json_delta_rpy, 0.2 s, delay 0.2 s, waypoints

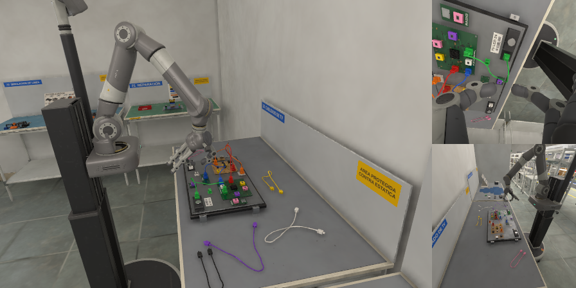R 423 -104 226, -8 20 -98, -98 -19 4, 25, tips 0 -25 158, 30 124 157, 0 23 160, -30 125 157. Base. Camera 302 -1188 739, 18 92 -36, 98 -21 -6

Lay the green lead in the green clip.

{"arm": {"position": {"x": -1.3, "y": 41.2, "z": 0.0}, "rotation": {"roll": 2.4, "pitch": 1.2, "yaw": 31.1}, "thumb": {"thumb_x": 0.0, "thumb_y": 0.1, "thumb_z": 0.0}, "index": {"index_x": 0.0, "index_y": 0.5, "index_z": -0.5}, "middle": {"middle_x": 0.0, "middle_y": -0.1, "middle_z": 0.1}, "ring": {"ring_x": 0.0, "ring_y": 0.9, "ring_z": -0.9}}}
